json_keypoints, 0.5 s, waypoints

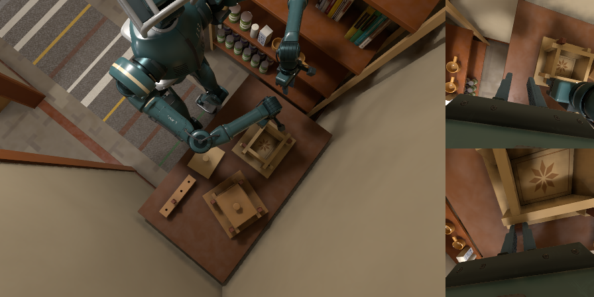R 485 43 95, 1 0 -100, 0 -100 0, 13. L 488 183 217, 34 -4 -94, 0 -100 4, 32. Base. Camera 502 -287 1152, -8 10 -99, 78 62 0
{"right": {"points": [483.8, 42.6, 214.9, 485.4, 59.1, 94.9, 485.4, 26.2, 94.9]}, "left": {"points": [446.6, 187.5, 329.7, 487.6, 157.2, 218.0, 487.6, 208.9, 216.0]}, "base": [0.0, 0.0, 0.000]}

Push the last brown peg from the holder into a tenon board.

{"right": {"points": [484.7, 43.3, 216.8, 485.2, 69.1, 96.7, 485.6, 16.2, 97.0]}, "left": {"points": [446.6, 187.6, 329.7, 487.7, 157.2, 218.1, 487.7, 209.0, 216.0]}, "base": [0.0, -0.1, 0.000]}
